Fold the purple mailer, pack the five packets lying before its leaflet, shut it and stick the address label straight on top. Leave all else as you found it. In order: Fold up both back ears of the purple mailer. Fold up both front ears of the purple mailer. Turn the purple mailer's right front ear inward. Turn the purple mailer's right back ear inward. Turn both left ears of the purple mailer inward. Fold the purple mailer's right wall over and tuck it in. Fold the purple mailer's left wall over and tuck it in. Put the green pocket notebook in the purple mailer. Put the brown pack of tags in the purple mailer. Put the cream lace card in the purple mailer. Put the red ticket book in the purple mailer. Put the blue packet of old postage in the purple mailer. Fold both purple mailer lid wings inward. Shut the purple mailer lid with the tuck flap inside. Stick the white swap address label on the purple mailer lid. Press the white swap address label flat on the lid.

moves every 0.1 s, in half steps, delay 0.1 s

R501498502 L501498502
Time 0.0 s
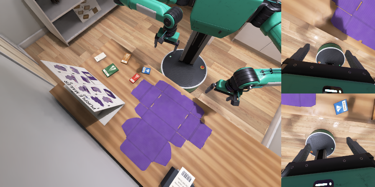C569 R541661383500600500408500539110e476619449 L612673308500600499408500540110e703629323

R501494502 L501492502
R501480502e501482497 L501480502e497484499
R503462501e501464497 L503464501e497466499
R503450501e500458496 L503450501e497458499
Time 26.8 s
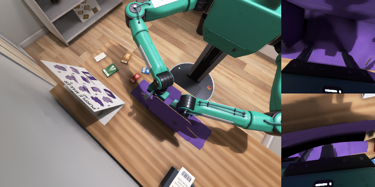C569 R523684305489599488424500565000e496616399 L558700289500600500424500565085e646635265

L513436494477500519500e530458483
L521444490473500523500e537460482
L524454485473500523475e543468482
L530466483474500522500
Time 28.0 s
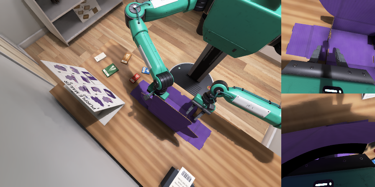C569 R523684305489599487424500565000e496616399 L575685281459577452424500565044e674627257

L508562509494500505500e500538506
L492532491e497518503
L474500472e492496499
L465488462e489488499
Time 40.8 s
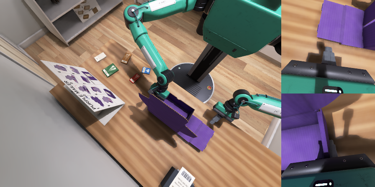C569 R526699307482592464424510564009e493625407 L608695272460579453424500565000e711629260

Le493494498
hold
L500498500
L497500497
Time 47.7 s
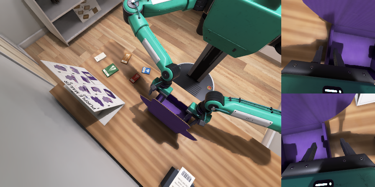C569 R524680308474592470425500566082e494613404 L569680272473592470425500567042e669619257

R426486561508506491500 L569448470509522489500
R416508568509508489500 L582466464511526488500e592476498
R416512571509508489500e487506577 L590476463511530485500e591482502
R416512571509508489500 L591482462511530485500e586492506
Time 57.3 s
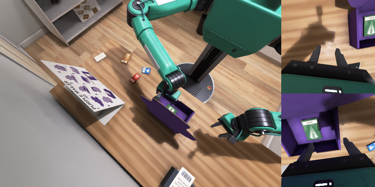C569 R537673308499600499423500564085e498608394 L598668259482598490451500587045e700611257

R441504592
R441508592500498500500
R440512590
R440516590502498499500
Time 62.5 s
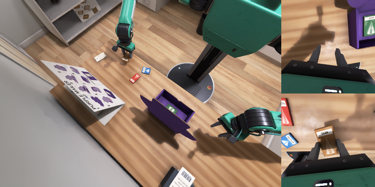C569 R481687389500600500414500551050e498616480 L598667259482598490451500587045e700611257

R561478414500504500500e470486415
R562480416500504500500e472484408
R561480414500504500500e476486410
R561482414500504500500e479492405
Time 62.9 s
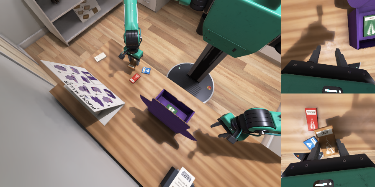C569 R493682371500600500416500554050e492613464 L598668259482598490451500587045e700610257

R561480414500504500500e485488402
R561478414497504500500
R562482416498504501500
R561478414500504500500
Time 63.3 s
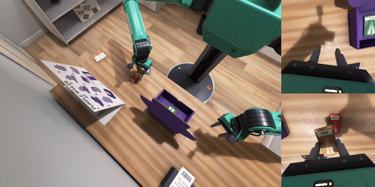C569 R506679352500600500418500557050e489611444 L598668259482598490451500587045e700612257

R561482414500506500500
R561480414
R561482414497504500500e517488399
R559484415499504498500
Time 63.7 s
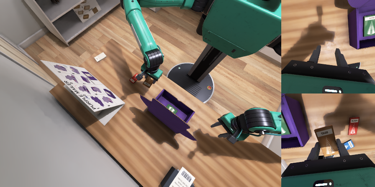C569 R519675333500600501420499559050e490609422 L598668259482598490451500587045e700611257

R559488415500504500500
R560494413498504501500
R558496411498504501500
R558498414497504500500
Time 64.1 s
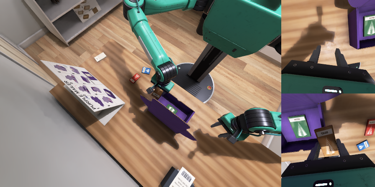C569 R532673315500600501421499562050e496607400 L598668259482598490451500587045e700611257

R557502415497504500500e550502408
R552518422498504501500
R544538434
R529560460
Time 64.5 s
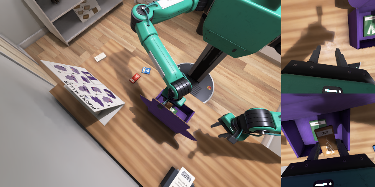C569 R543673298500600501423500564050e506608381 L598668259482598490451500587045e700611257

R511574482
R502584499
R498580504
R498556504
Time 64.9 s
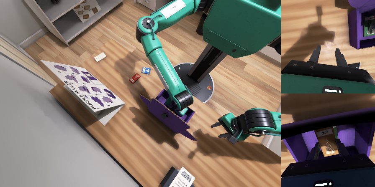C569 R549687290500600501424499565050e511617374 L598668259482598490451500587045e700611257

R500530503500502500516
hold
R500502503
hold
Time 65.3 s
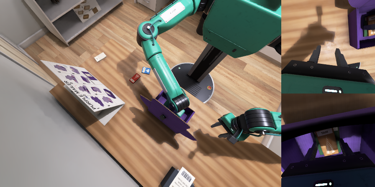C569 R549698290500600501424499565066e511621373 L598668259482598490451500587045e700611257

hold
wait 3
R497498505
hold
hold
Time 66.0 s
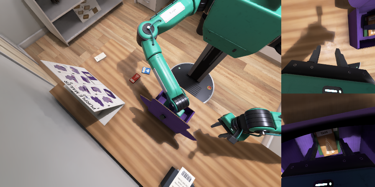C569 R548698290500600501424499565066e511621374 L598668259482598490451500587045e700611257

hold
R500454503
R498410504497500500519
R493392511
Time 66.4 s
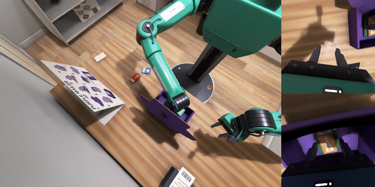C569 R548692290500600500424500565066e511620374 L598668259482598490451500587045e700611257

R481404524
R458430543500502500500
R435458563500504503500e459470566
R425480572
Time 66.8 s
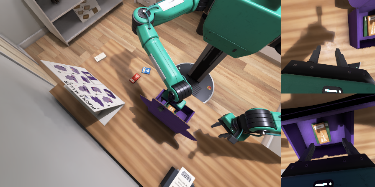C569 R542675297499600499425500566085e506609381 L598668259482598490451500587045e700611257

R422490575498502501500
R423498576498504501500
R423498576498504501500
R423502573498504504500
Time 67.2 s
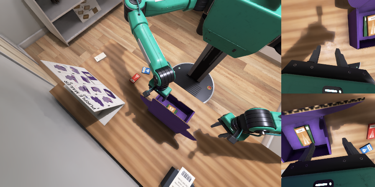C569 R525673312498600498427500568085e496607399 L598668259482598490451500587045e700611257

R422506572498504504500
R422508572498504501500e481502582
R422510572498504501500
R422510572498504504500
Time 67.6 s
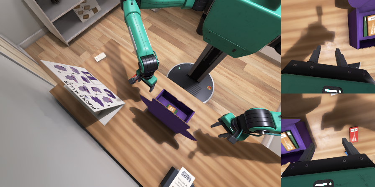C569 R508674327496600496429500570085e490608419 L598668259482598490451500587045e700611257

R422512572
R422512572498504501500
R422512572497504503500
R422510572497504503500e502508567
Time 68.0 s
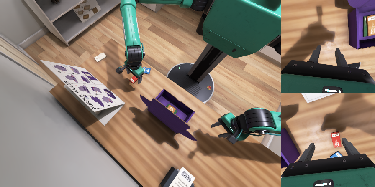C569 R492677340494600495430500571085e489610436 L598668259482598490451500587045e700611257

R423510570e505504564
R422510569498504504500e507504557
R422512569498504504500
R422510569498504504500
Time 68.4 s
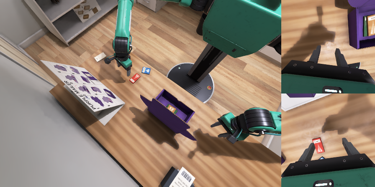C569 R473680357492599493432500574085e490612452 L598668259482598490451500587045e700611257

R422510572497504503500
R422510572497504503500
R423510570
R423510570500504503500
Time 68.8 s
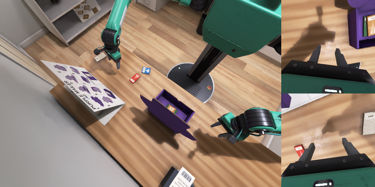C569 R456683372490599491434500575085e492614464 L598668259482598490451500587045e700611257

R423510570498504504500e509500526
R423510570498504504500
R423510570498504504500
R423510570497504503500
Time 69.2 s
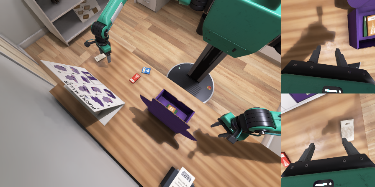C569 R438685387488599490436500577085e494615470 L598668259482598490451500587045e700611257

R429510565497504503500
R456504540
hold
hold
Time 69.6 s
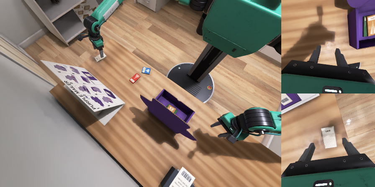C569 R426688398487599489438501578085e495616473 L598668259482598490451500587045e700611257

R504496499
hold
hold
R504498499
hold
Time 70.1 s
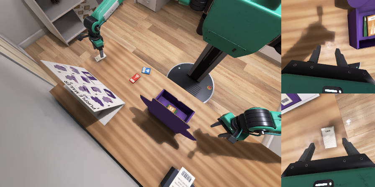C569 R426687398487598489438500578085e495616473 L598668259482598490451500587045e700611257

R504496499
hold
hold
hold
R497528503
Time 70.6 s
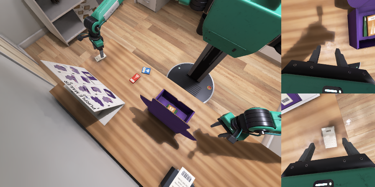C569 R426687397487598489438500578085e495616473 L598668259482598490451500587045e700611257

R493558504
R493560504
R500542503
R504526502
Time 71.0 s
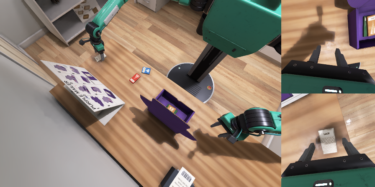C569 R425698398487599489438500578085e494619471 L598668259482598490451500587045e700611257

R504514502
R503504500
hold
R502496499501500502460
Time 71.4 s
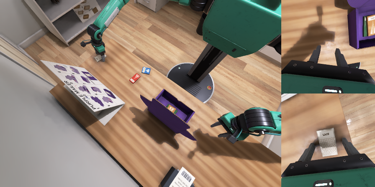C569 R425701398487599489438500578085e494620470 L598668259482598490451500587045e700611257

R503496500501500502460
R503496500500500500468
hold
hold
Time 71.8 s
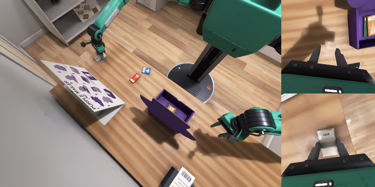C569 R425701398487599489438500578049e494620470 L598668259482598490451500587045e700611257

hold
R503486500500500500494
R504470499
R512440492e501478507
R523420483
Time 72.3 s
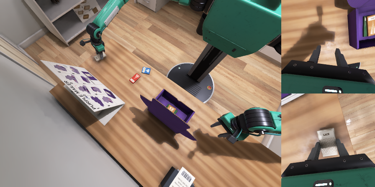C569 R425697398487599489438500578049e494619471 L598668259482598490451500587045e700611257

R546430461500498500500
R570458443500496500500
R581478431500496500500
R581484431500496500500
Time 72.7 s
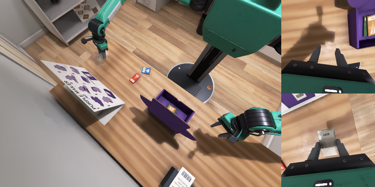C569 R436685388486598489437500577049e495616472 L598668259482598490451500587045e700611257

R582486430
R584486432499496498500e489490465
R584486432
R581484431500496500500
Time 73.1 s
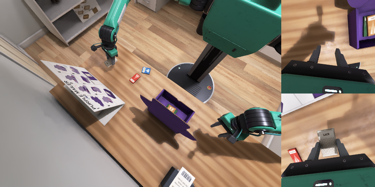C569 R453682374487598489435500576049e493614468 L598668259482598490451500587045e700611257

R582486430500496500500
R582486430500496500500
R581486431500496500500e488488439
R582484433499496498500
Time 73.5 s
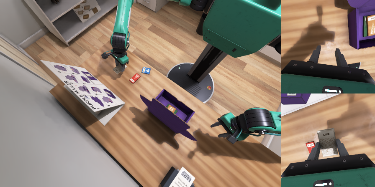C569 R471680359487598489433499574049e491613459 L598668259482598490451500587045e700610257

R582484433499496498500
R581486431500496500500
R581488431500496500500
R582486430500496500500e498486418
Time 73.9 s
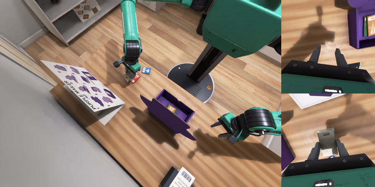C569 R488677344487598488431500572049e489611446 L598668259482598490451500587045e700611257

R582484433
R582484433500496500500
R582486433
R581486431499496498500
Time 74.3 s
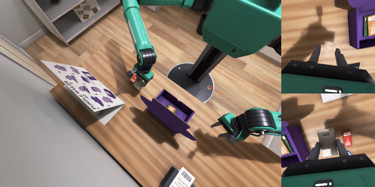C569 R506675329488599488429499570049e489608428 L598668259482598490451500587045e700611257

R581488431499496498500
R579490430498496501500e523492407
R578492428498496501500e529490404
R578494428
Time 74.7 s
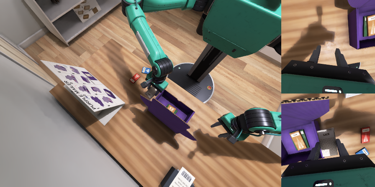C569 R523672314488598488427499568049e493607409 L598668259482598490451500587045e700611257

R578498428499496498500
R577500430
R574510432498496501500
R568524437498496501500
